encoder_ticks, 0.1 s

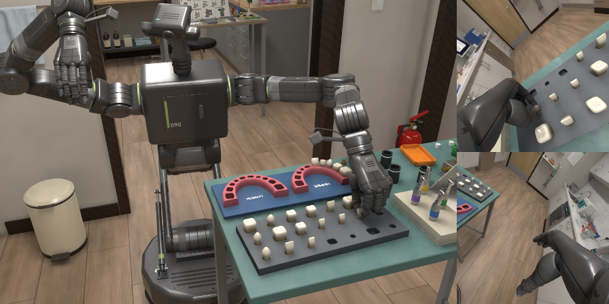R joints 153 58 -81 109 -75 107 -126, 379 -256 286, 0 0 -100, 100 0 0, 96, tips 15 -12 123, 21 106 124, 4 106 125, -13 107 122, -28 104 102. L joints 115 50 -96 71 77 -65 33, 684 369 38, 0 0 -100, -99 -15 0, 4, tips 15 -32 125, 16 -57 126, 6 -44 74, -10 -40 66, -21 -39 60. Torso joints 158. Base. Camera 1396 -35 617, -87 12 -47, 15 99 -4
3794,2712,1124,3292,1195,3269,614,96,15,-12,123,21,106,124,4,106,125,-13,107,122,-28,104,102,3354,2612,960,2856,2926,1309,2427,4,15,-32,125,16,-57,126,6,-44,74,-10,-40,66,-21,-39,60,158,0,0,2048

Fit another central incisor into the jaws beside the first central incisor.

3794,2712,1124,3292,1195,3269,614,96,15,-12,123,21,106,124,4,106,125,-13,107,122,-28,104,102,3355,2612,960,2856,2926,1309,2427,0,16,-44,121,17,-47,122,6,-44,72,-10,-40,64,-21,-39,57,158,0,0,2048
